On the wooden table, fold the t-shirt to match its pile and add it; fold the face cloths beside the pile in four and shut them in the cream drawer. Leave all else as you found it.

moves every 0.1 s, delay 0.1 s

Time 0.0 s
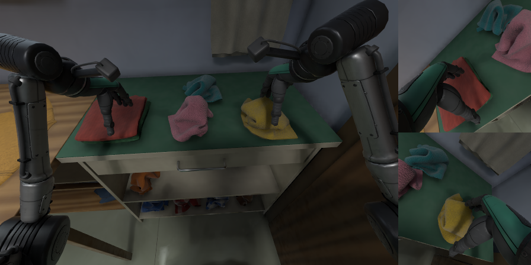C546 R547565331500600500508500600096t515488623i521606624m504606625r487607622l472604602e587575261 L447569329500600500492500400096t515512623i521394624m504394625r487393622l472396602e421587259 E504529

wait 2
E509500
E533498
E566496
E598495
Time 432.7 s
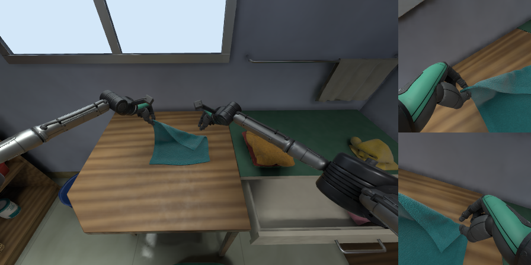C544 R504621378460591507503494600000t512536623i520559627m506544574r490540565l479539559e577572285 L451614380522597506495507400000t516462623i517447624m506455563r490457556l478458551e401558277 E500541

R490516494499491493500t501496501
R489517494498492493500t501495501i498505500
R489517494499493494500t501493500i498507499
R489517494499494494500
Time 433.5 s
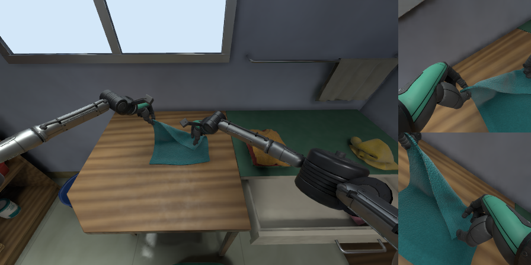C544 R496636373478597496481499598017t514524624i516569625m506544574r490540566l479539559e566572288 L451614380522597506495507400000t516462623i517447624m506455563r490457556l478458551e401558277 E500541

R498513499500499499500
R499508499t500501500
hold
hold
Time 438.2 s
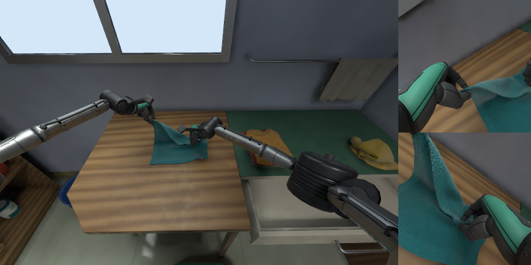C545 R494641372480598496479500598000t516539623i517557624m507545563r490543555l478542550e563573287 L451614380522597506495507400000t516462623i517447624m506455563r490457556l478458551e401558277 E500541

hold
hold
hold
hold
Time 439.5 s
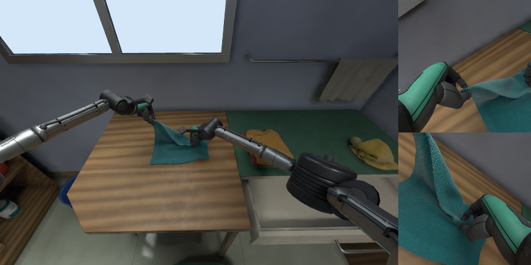C544 R495643372480598496479500598000t516539623i517557624m507545563r490543555l478542550e562574287 L451614380522597506495507400000t516462623i517447624m506455563r490457556l478458551e401558277 E500541

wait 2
Rt503528486i505471485m500500501r500500501l500500501
Rt501515494i503484493m500498503r500498504
Rt499499500i500499500m500500506r500498508l501497505
Rt498493501i498505501m500499507r500498508l501497508
Rt498493501m500500506
Rt498494501i498504500m500501504r500499503
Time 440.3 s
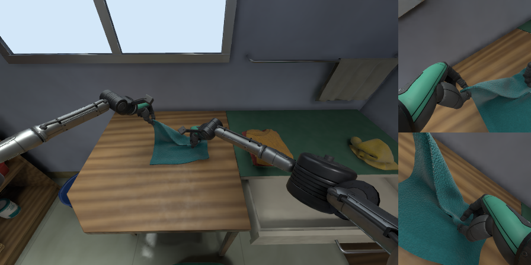C544 R495643372480598496479500598001t516536624i517559625m507544568r490541563l479539555e562574287 L451614380522597506495507400000t516462623i517447624m506455563r490457556l478458551e401558277 E500541

Rt499492501i498507500m500500502
Rt499486500i498513500m500500502r500500501
Rt499486500i498513500r500500501
Rt500489499i499511499m500500502
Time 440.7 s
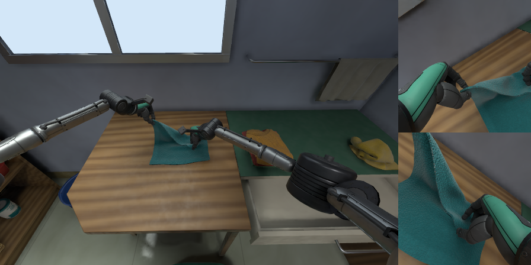C544 R495643372480598496479500598014t514526625i515567625m507544572r490540565l479539559e562574287 L451614380522597506495507400000t516462623i517447624m506455563r490457556l478458551e401558277 E500541

hold
Rt501503500i501502500
Rt501515498i502489499m500500499r500500499
Rt502528495i503475496m500500497r500500497l500501498
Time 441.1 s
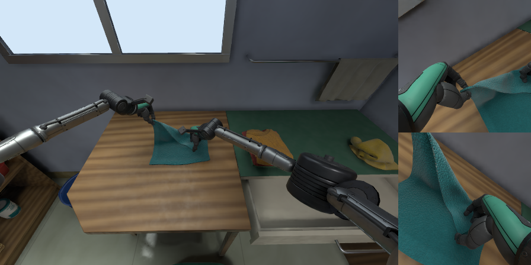C544 R495643372480598496479500598029t514516624i514577624m507544574r490540566l479539559e562574287 L451614380522597506495507400000t516462623i517447624m506455563r490457556l478458551e401558277 E500541

Rt504536488i505466489l501500497
Rt503526491i504475491m500500497r500500497l501501497
Rt501512496i502489496m500500497r500500497l501501498
Rt500505499i500495499m500500497r500500497l501500498
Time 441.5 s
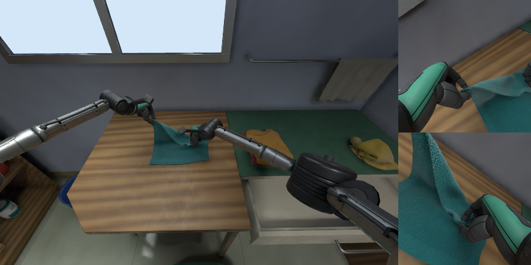C544 R495643372480598496479500598000t517540620i517557622m507544571r490540563l479539557e562574287 L451614380522597506495507400000t516462623i517447624m506455563r490457556l478458551e401558277 E500541

Rt499501500i499498500m500500497r500500497l500500498
Rt499499501i499500501m500500497r500500497l500500498
Rt500498501i500501501m500500497l500500498
Rt500497502i500502501m500500497r500501498l500501498
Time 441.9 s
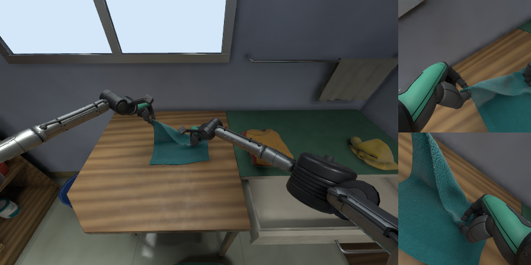C544 R495643372480598496479500598000t516539621i516558623m507544567r490540560l479540554e562574287 L451614380522597506495507400000t516462623i517447624m506455563r490457556l478458551e401558277 E500541

Rm500500499r499502500l500501500
R500499499t499498501i499503501m499500502r499501501l500500501
R502493498t499498501m499500503r500500503l500499503
R504486497502500501500m500500504r500500503
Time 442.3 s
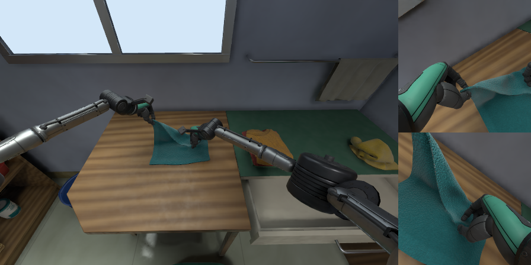C544 R495643372480598496479500598001t516536623i516560624m507544566r490541559l479541553e563574287 L451614380522597506495507400000t516462623i517447624m506455563r490457556l478458551e401558277 E500541

R507483495505498502500m500500503r500500503l500499503
R508484493508497502500t500494501i499503501m500500506r500499505l500499504
R509486491510496502500t500488501i499509501l501499504
R506490492509496502500t500489500i500508500m500499503l501500502
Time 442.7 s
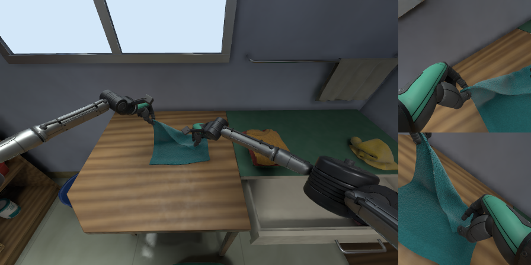C544 R497636369478597504476490597007t515532624i515564625m506543572r490540564l478539558e571575285 L451614380522597506495507400000t516462623i517447624m506455563r490457556l478458551e401558277 E500541

R503495496m500500502l500500501
Rm500500501
hold
R500500500500500500500
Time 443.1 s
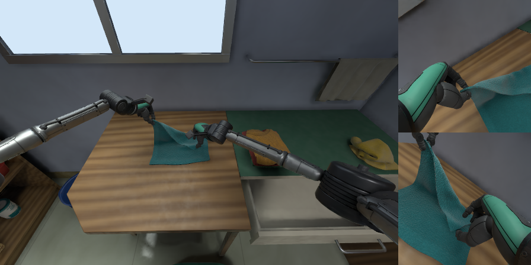C544 R499634368476597509474484595019t515523624i515571625m506543574r490540566l478539559e577576282 L451614380522597506495507400000t516462623i517447624m506455563r490457556l478458551e401558277 E500541

R503497497502499500500l501500500 L500500495502500500500
R506494494505498500500 L500501490504499500500
R509491491507497500500 L500503484506499500500
R511489488508496500500 L500505481508499500500
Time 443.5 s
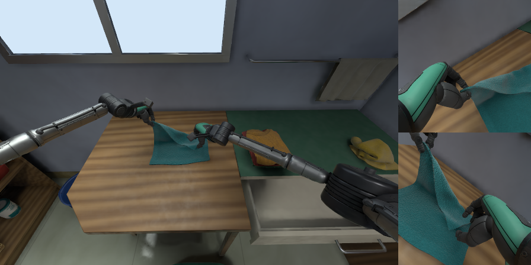C545 R500632367476596514472480594020t515522624i515571625m506543574r490540566l479539559e580576281 L451615377522597510496511401000t516462623i517447624m506455563r490457556l478458551e399558275 E500541

R512489488509496500500 L500507480509499500500
R511491488509496501500 L501508480508499500500
R511493488509496501500 L501509481508500500500
R512494489509496501500 L500510482508499500500
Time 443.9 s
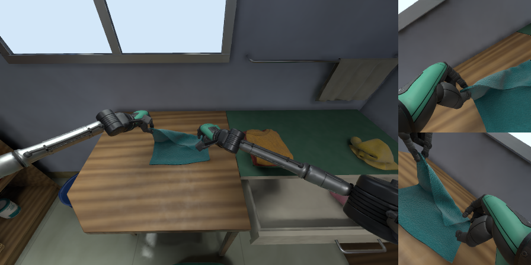C544 R505628362475593525466467588020t515522624i515571625m506543574r490540566l479539559e589578275 L451618369521595522497523403000t516462623i517447624m506455563r490457556l478458551e393561267 E500541

R511494489508496502500 L501512483508499499500
R511495489508495502500 L501513484508499499500
R511496489508495502500 L501514484508499500500
R511497489508495502500 L501515484508499500500i507532481
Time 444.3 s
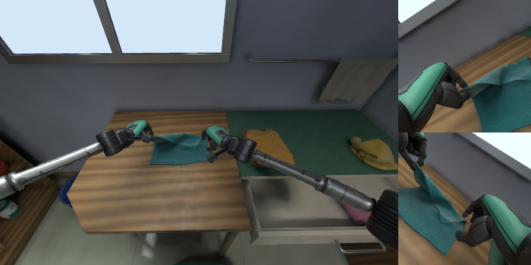C544 R510625358471589535461455581020t515522624i515571625m506543574r490540566l479539559e597579268 L451623362521592534499535406000t516461623i517447625m506455563r490457556l478458551e390566258 E500541

R510498490508496502500 L501516485508499500500
R509499490508496502500 L501516487508499500500
R509500490507497502500 L501517488508499500500e504516485
R509501490507497501500 L501517489507499500500e505515485
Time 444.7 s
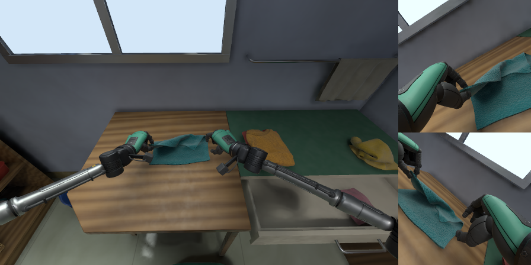C544 R514624354466583543458445572020t515522624i515571625m506543574r490540566l479539559e601581260 L452629356521587544500545411000t516461623i516447625m506455563r490457556l478458551e390573250 E500541

R508501490507497501500 L501518490506499500500
R508500490507497501500 L501518490506499500500
R507501491506497501500 L501516492506499500500
R505501494504498500500 L500512495505499501500
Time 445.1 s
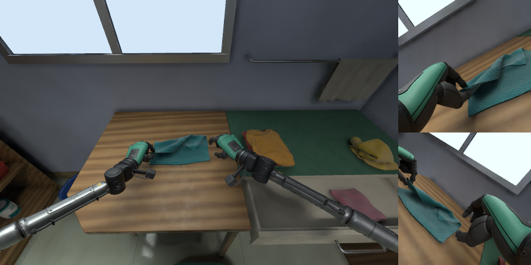C544 R518624349463578550456438565020t515522624i515571625m506543574r490540566l479539559e603585251 L452637352520583552502553415000t516461623i516446625m506455563r490457556l478458551e393581244 E500541

R503501497502499500500 L500506497
R501500499 L500502499
hold
hold
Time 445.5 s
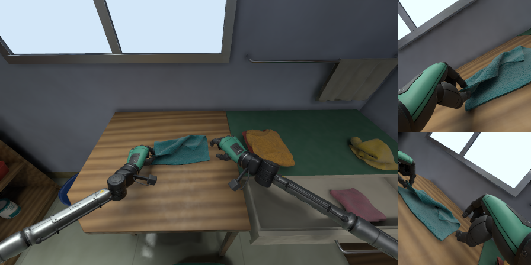C544 R519624348462577552455436562020t515522624i515571625m506543574r490540566l479539559e604586247 L452639351519581555502556417000t516461623i516446625m506455563r490457556l478458551e395584241 E500541

hold
R494501500500503500500t500501500 L500494503499500500500
R487501500500506501500t501504500i500497500m500500499 L500488506497500499500
R481502500500509501500t500502500i499499500m499500500e477521492 L499484509495501499500
R479503500500510501500t500505499i500495499m500500499 L498481511494501500500
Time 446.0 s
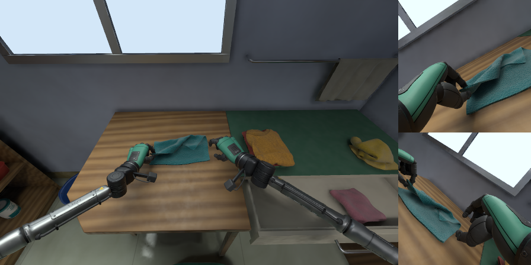C544 R516625348464577553458436564018t515523624i515570625m506543574r490540566l479539559e600590246 L452637353520582554502554416000t516461623i516446625m506455563r490457556l478458551e394583243 E500541

R477504500500511501500t501513497i502487497m500500497r500501498l500501498 L498480511494501500500
R477504501500512501500t501500500i500500501m500500501r500500501l500501500 L498480511494501500500t504467483
R478504501500512501500t500504499i500496499m500501500r500500499l500500499 L499481512493501500500
R479504501499511501500t499494502i498506502m500500502r500500501l500500501 L499482513493501500500
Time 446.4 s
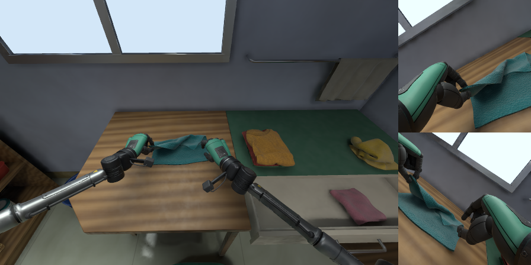C545 R507626349471576558470435570005t516532623i516562624m506543572r490540565l479539558e586600242 L452629357521586546501547412000t516461623i516447625m506455563r490457556l478458551e391575249 E500541

R478505501499511501500 L498483514493501500500
R478505502500510501500m500500501l500500501e462509494 L499484514493501499500
R478506503500509501500i500501500e469504502 L499484514493501499500
R479505505500509501500e473501507 L498485515492501499500
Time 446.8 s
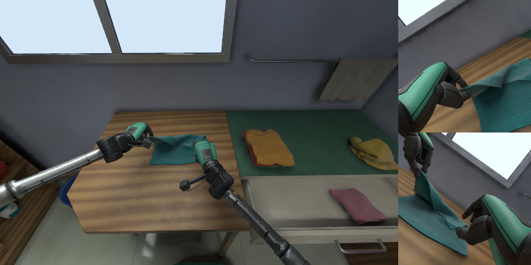C544 R498629349480577561482436575013t515527624i515568626m506543574r490540566l479539559e568606238 L451622363522591536500537407000t516461623i516447625m506455563r490457556l478458551e390568257 E500541

R479506506500509501500e475500511 L499485515492501499500
R479506506500509500500e477498514 L499486516492501499500
R479506507500509500500e477496516 L498487516492502499500
R480506507500509501500e475495514 L498486516493502499500
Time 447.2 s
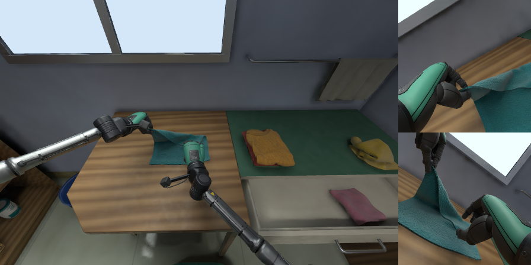C544 R489632352487577563493436576014t515526625i515568625m506544574r490540566l478539559e557606242 L451616369523594525499526404000t516461623i516447625m506455563r490457556l478458551e391562264 E500541

R484506506500507501500e478495512 L499490513494501499500
R488504504500505500500e485495510 L499493509496500499500
L500496504
hold
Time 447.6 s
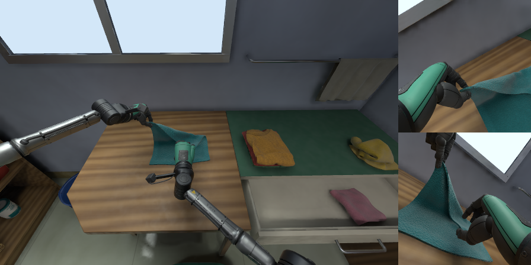C545 R482634355493576564502436576014t515526625i515568625m506544574r490540566l478539559e548603248 L450612374525595517497518402000t516461623i516447625m506455563r490457556l478458551e394558270 E500541

R500499500 L500499500
hold
R500500500
hold
R500500500t501498500i500502500
R499499502
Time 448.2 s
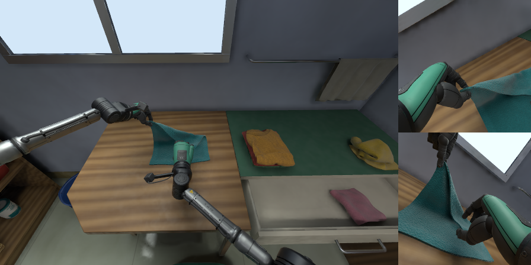C544 R482634355494576564503436577014t515526625i515568625m506544574r490540566l478539559e548603248 L450612375525595516497518402000t516461623i516447625m506455563r490457556l478458551e394558270 E500541

R497499503t500498500e500498507
R496500504t500496500i500503500e501497509
R496500504t500495500i500504500e500497508
R496499504500499500500t500496500e499497507
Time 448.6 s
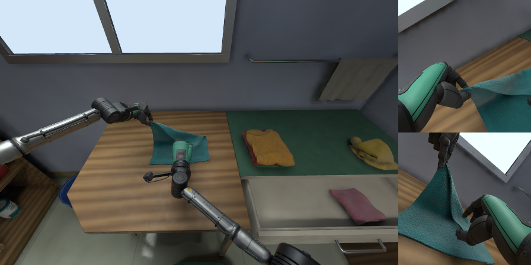C544 R481634356494576564502436576018t515524625i515570626m506544574r490540566l478539559e548602250 L450612375525595517497518402000t516461623i516447625m506455563r490457556l478458551e394558270 E500541

R497499504500499499500e499497506
R497499505t500498500i500502500e498497507
R496500505t500496500i500504500e498497507
R497500504e498497506 Le500496502
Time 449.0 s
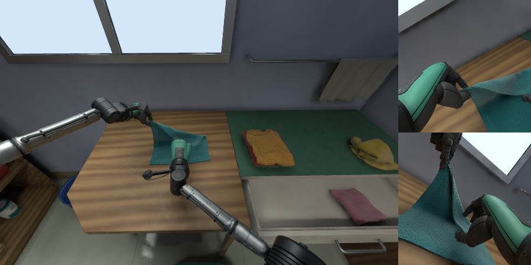C544 R479634358494576564501435576023t515520625i515574626m506544574r490540566l478539559e547601254 L450612375525595517497518402000t516461623i516447625m506455563r490457556l478458551e394558270 E500541

R497499504500499500500e499497506
R497499504i500501500e499497506
R497500505t500495500i500504500e498497507
R497499505e497496507
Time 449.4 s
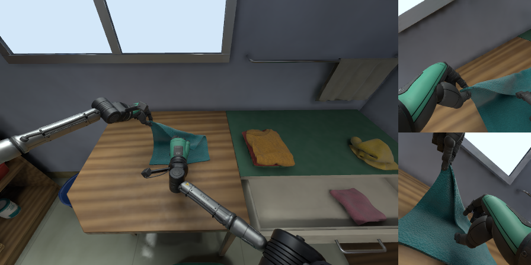C544 R478634360493576564501436576029t515517625i515577626m506544574r490540566l478539559e546600256 L450612375525595516497518402000t516461623i516447625m506455563r490457556l478458551e394557270 E500541

R497500504500499499500e498496506
R497499505t500499500e498496506
R497500505t500496500i500505500e498497507
R497500505e498497507
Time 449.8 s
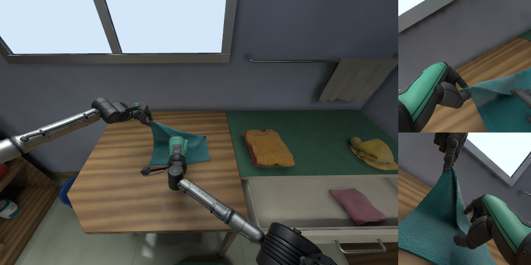C544 R476634362493576564499435576035t515512625i515581626m506544574r490540566l478539559e545598259 L450612375525595517497518402000t516461623i516447625m506455563r490457556l478458551e394557270 E500541

R498499505e498496506
R498500504e498496506
R497499504500499500500t501497500i500502500e498495506
R497500505e497496506
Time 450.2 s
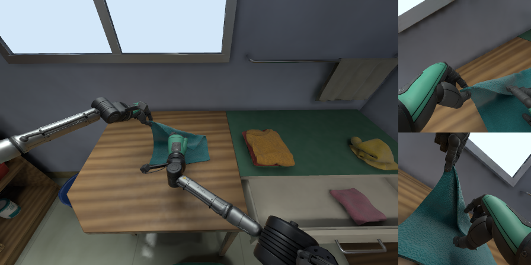C545 R475634364493576564499435576040t515509625i515585626m506544574r490540566l478539559e544596262 L450612375525595517497518402000t516461623i516447625m506455563r490457556l478458551e394557270 E500541

R497500505t500498500e497496506
R498500505e497496506
R498499505500500499500e497495506
R498500505e496495506
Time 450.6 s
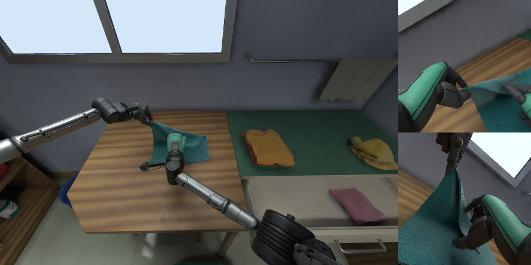C545 R474634367493576564499435576044t515506625i515587626m506544574r490540566l478539559e543595264 L450612375525595516497518402000t516461623i516447625m506455563r490457556l478458551e394557270 E500541

R498501505e496496505
R497501505e496495505
R497500505e496495505
R498501505e496495505
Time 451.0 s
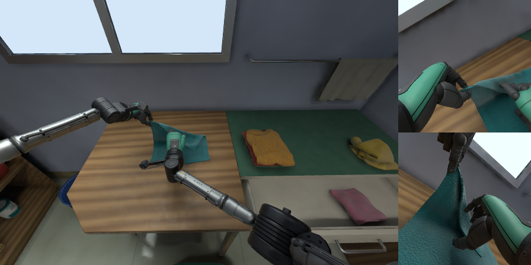C545 R473634369494576564498435576044t515506625i515587626m506544574r490540566l478539559e541592267 L450612375525595516497518402000t516461623i516447625m506455563r490457556l478458551e394557270 E500541

R498502505e496495505
R498501505e495494505
R498500505e495494505
R498500505e495494505
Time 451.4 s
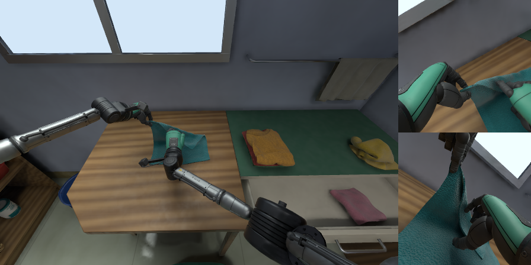C545 R472635371494576564498436576044t515506625i515587626m506544574r490540566l478539559e539590269 L450612375525595517497518402000t516461623i516447625m506455563r490457556l478458551e394557270 E500541

R498501505e495494505
R499502505
R499501505
R499500505
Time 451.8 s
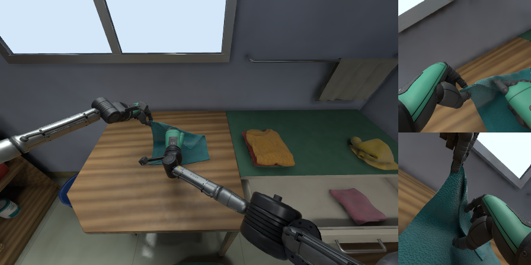C545 R471636374494576564498435576044t515506625i515587626m506544574r490540566l478539559e537588271 L450612375525595517497518402000t516461623i516447625m506455563r490457556l478458551e394557270 E500541

R499500505
R500500506
R500500506e496492506
R501500505t500504500i500496500m500500499e497492506
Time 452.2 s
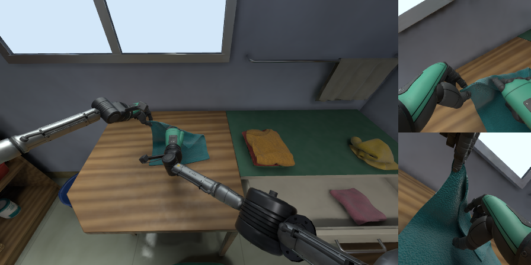C544 R471636376494576564498435576044t515506625i515587626m506544574r490540566l478539559e534585273 L450612375525595517497518402000t516461623i516447625m506455563r490457556l478458551e394557270 E500541

R502500506t500501500i500500499m499500500e497493505
R501500505t500504500i500496500m500500499e496494504
R501500505t500499500i500502500m500500501e496494504
R501500505
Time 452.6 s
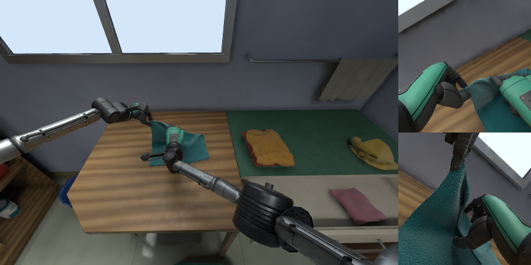C544 R472636379494576564498435576041t515508625i515585625m506544574r490540566l478539559e532582275 L450612375525595516497518402000t516461623i517447625m506455563r490457556l478458551e394557270 E500541

R501500506
R501500505
R502500505
R503499505t500501500i500499500
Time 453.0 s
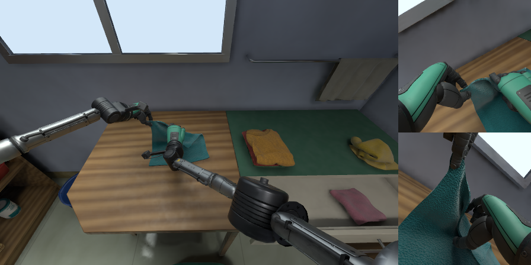C545 R472636381493576564498436576042t515508625i515586625m506544575r490540566l478539559e530580276 L450612375525595517497518402000t516461623i516447625m506455563r490457556l478458551e394557270 E500541

R504499504t500504500i500495500m500500499
R506500501t500501500i500499500
R506501499t500504500i500495500e511502503
R506501499t501517498i501482498m500500498r500500498l500500498
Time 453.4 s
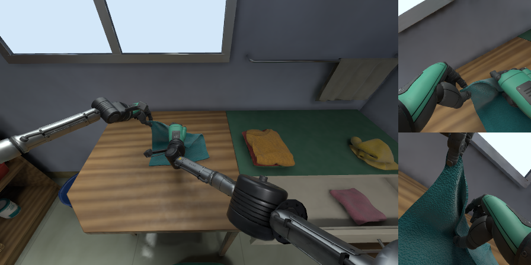C545 R474636382494576564498435576039t515510625i515583625m506544574r490540566l478539559e530579277 L450612375525595517497518402000t516461623i516447625m506455563r490457556l478458551e394557270 E500541

R506500500t502529495i503471495m500500497r500500497l501500497
R505501498t501524496i502478496m500500497
R506501498t501512498i501490498m500500498r500500498
R506500498t500497501i499504501
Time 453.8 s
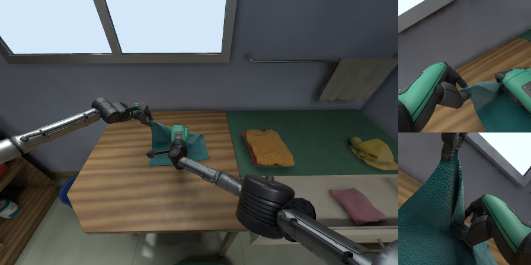C544 R476637382494576564498435576002t516534621i518559622m506544571r490540563l479539557e534580278 L450612375525595516497518402000t516461623i516447625m506455563r490457556l478458551e394557270 E500541

R506500499t499485503i498515503m500500502r500500502l500500502
R505500499t499479503i498521503m500499503e509501503
R505501498t499482502i498517502e510500503
R506501498t499497501i499503501m500500502r500500502l500500502
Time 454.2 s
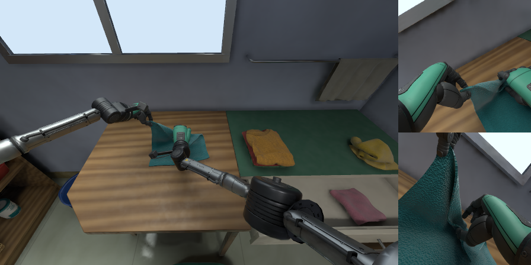C544 R478637381493576564498436576014t516527623i516567624m506544571r490540564l479539558e539582278 L450612375525595516497518402000t516461623i517447625m506455563r490457556l478458551e394557270 E500541

R506500498t500498500i500501500l500500501
R505500498
R505500499
R505501498t500501500i500499500
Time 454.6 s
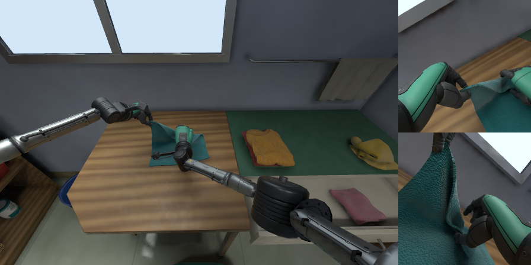C544 R481637381493576564498435576030t515516625i515578625m506543574r490540566l479539559e543583278 L450612375525595517497518402000t516461623i516447625m506455563r490457556l478458551e394557270 E500541

R506501498e509500502
R506500498
R506500498
R505500497t500502500i500498500
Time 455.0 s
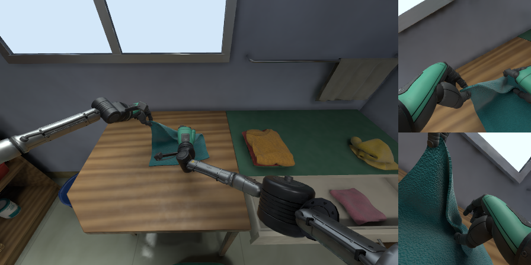C545 R483638380494576564498435576028t515517625i515577625m506543574r490540566l479539559e546583279 L450612375525595517497518402000t516461623i516447625m506455563r490457556l478458551e394557270 E500541

R505500497t500505500i500496500
R505500497t500501500i500499500
R506501498
R505501498t499500500i499500500
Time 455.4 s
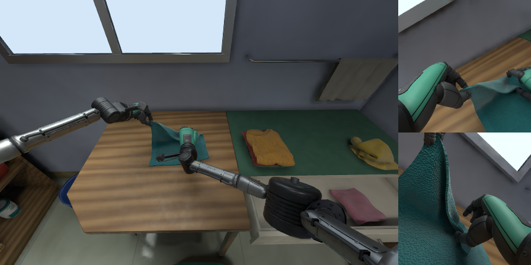C544 R485638379493576564498435576024t515519625i515575625m506543574r490540566l479539559e550584278 L450612375525595517497518402000t516461623i517447625m506455563r490457556l478458551e394557270 E500541

R505501497i500499500
R505501497
R504500498
hold
